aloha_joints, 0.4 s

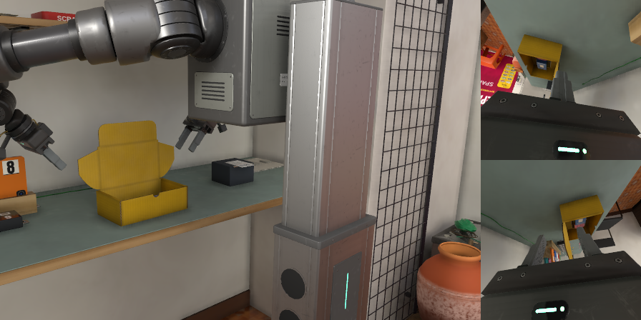R joints 74 38 -85 99 -53 9 58, 519 -107 162, -2 64 -77, -100 -1 1, 61. L joints 68 58 -76 91 -64 23 35, 513 308 161, 0 -64 -76, 100 2 -2, 0. Torso joints 807. Base. Camera -597 725 415, 70 -68 -21, -69 -72 2
[1.195, 1.009, -1.335, 1.583, -1.117, 0.401, 0.607, 0.00, 1.284, 0.672, -1.488, 1.729, -0.926, 0.149, 1.010, 0.55, 0.807, 0.000, 0.000, 0.000]

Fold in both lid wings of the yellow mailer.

[1.194, 1.012, -1.333, 1.590, -1.116, 0.399, 0.612, 0.00, 1.283, 0.672, -1.488, 1.731, -0.926, 0.146, 1.010, 0.55, 0.807, 0.000, 0.000, 0.000]
